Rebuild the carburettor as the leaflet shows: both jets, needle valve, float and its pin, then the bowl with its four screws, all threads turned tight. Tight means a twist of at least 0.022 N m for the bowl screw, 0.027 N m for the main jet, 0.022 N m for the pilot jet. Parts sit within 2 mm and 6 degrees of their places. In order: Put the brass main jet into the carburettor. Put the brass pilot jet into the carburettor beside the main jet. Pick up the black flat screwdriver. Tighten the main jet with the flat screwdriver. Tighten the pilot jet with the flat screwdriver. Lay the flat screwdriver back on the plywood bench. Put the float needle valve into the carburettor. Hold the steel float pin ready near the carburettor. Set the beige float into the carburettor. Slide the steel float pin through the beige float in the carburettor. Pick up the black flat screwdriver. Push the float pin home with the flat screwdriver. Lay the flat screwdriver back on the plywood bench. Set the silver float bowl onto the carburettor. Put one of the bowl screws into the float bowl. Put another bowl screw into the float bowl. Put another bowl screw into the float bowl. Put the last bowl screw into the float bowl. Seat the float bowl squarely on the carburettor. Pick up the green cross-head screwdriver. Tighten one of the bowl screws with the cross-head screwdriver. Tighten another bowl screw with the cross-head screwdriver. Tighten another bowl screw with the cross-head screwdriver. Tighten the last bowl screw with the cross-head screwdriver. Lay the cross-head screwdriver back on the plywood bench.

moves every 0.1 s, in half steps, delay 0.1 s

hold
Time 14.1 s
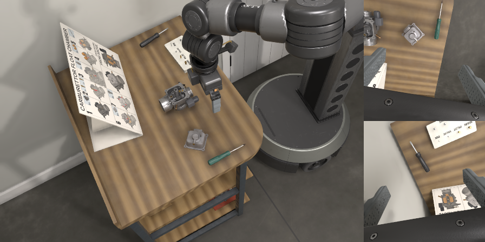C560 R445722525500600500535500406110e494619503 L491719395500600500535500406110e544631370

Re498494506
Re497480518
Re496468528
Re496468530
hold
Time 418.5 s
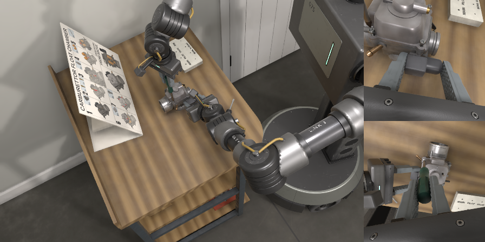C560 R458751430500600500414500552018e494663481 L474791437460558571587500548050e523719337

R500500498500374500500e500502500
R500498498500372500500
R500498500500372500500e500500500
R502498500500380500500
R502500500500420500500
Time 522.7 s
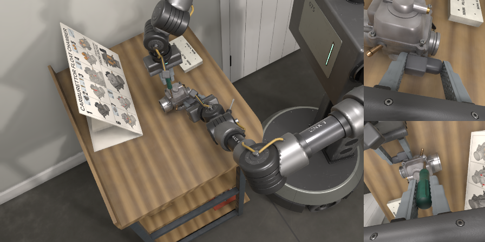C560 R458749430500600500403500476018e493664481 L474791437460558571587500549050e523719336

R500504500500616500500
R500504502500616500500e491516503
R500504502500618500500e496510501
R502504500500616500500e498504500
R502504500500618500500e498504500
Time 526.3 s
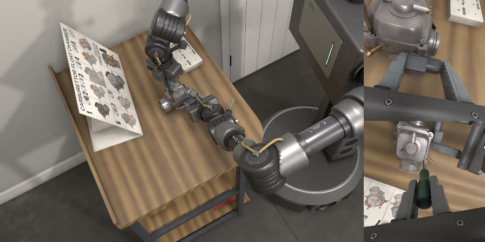C560 R457756430500600500581500442018e488673482 L474791437460558571587500549050e523719336

R502504500
hold
hold
R500502500500500500508
R500502500500502500500
R500502500500512500500
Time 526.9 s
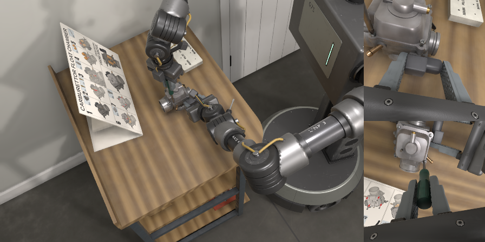C560 R458757430500600500581500442018e488673483 L474791437460558571587500549050e523719336

R500502500500522500500
R500502500500530500500e500500500
R500502500500530500500
R500502500500520500500
hold
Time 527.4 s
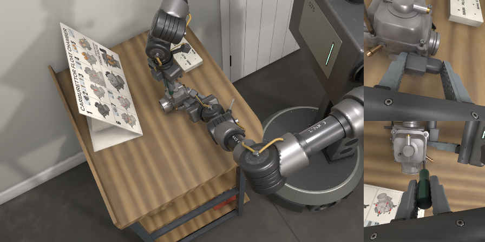C560 R458757430500600500568500427018e488673483 L474791437460558572587500549050e523719337

hold
R500502500500512500500
R500502500500524500500
R500502500500532500500e499502504
R502502502500530500500
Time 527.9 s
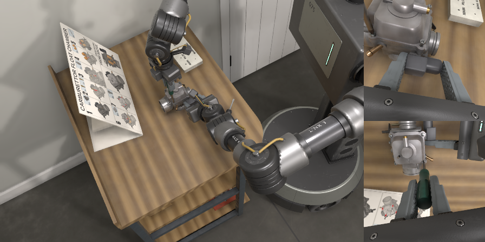C560 R458757430500600500560500420018e488674483 L474791437460558572587500549050e523719336

R502502502500520498500
hold
hold
R500502500500500500500
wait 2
R500504500
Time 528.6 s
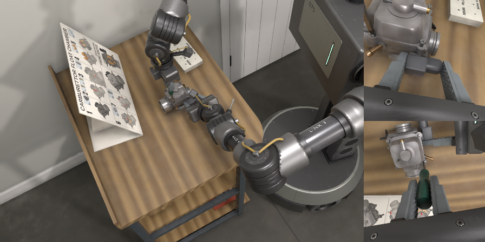C560 R458757430500600500551500414018e488674483 L474791437460558572587500549050e523719336

hold
hold
R500506500
hold
hold
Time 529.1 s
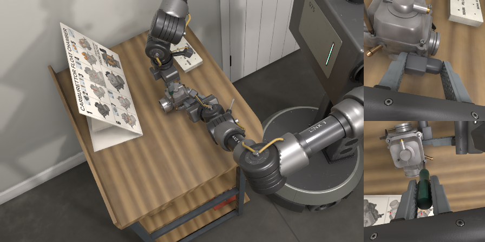C560 R457757430500600500551500414020e488674483 L474791437460558572587500548050e523719336

R502504502500502500507
hold
hold
R500502500500498498500
R500502500500498498507
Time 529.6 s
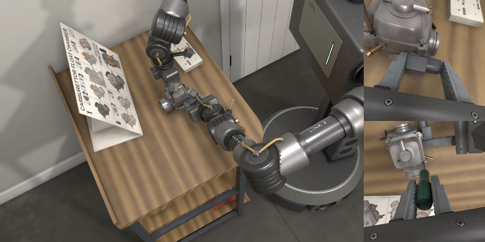C560 R458757430500600500550500413021e487674483 L474791437460558571587500549050e523719337

hold
hold
R500502500500500500507
hold
hold
R500500500500482500500
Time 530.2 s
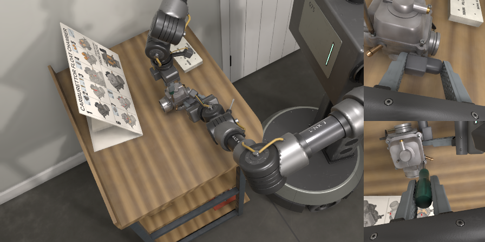C560 R458758430500600500551500414019e487674483 L474791437460558571587500549050e523719337

R500500500500466500500
R500500500500456500500
R500502500500458500500
R500502500500470500500
hold
